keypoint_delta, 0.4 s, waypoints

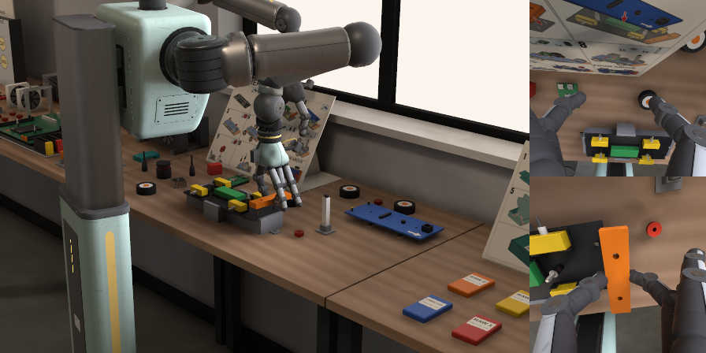R 14 745 1990, 2 100 -3, 63 -3 -77, 21, tips 0 -20 144, 23 84 143, 0 19 146, -23 82 144. L 74 663 2330, 1 100 0, 68 0 -73, 75, tips 0 47 144, 23 -103 129, 0 -46 146, -23 -103 129. Base. Camera 1623, 0 33 94, 100 0 0

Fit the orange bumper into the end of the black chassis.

R488512520509500488493501513t500531483i500505497m500454469r500499501 L500500500503500496497500503t500500500i500500500m500500500r500500500 B500500500
